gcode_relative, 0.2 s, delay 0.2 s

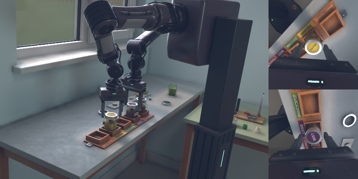R 281 145 914, 0 0 -100, 96 27 0, 68. L 225 326 914, 0 0 -100, 47 88 0, 68. Base. Camera -722 1136 1421, 68 -67 -29, -68 -73 9

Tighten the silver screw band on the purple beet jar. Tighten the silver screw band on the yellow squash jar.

T1 G91 G1 X0.0 Y0.0 Z0.0 A0.0 B0.0 C0.0 S41.1
